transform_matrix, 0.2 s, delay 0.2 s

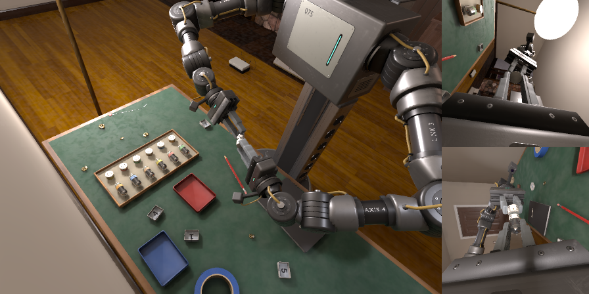R 472 108 992, -4 98 -22, 28 -20 -94, 21. L 493 161 989, -10 -99 1, 0 1 100, 24. Camera 828 491 1521, -40 -51 -76, -85 51 10
right matrix: 0.959 0.280 -0.045 0.472 0.103 -0.197 0.975 0.108 0.264 -0.940 -0.218 0.992; gripper: 0.021
left matrix: 0.995 0.002 -0.102 0.493 -0.102 0.005 -0.995 0.161 -0.002 1.000 0.005 0.989; gripper: 0.024

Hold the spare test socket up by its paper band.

right matrix: 0.958 0.279 -0.058 0.447 0.115 -0.195 0.974 0.071 0.261 -0.940 -0.220 0.992; gripper: 0.013
left matrix: 0.996 0.001 -0.086 0.497 -0.086 0.003 -0.996 0.168 -0.001 1.000 0.003 0.989; gripper: 0.015
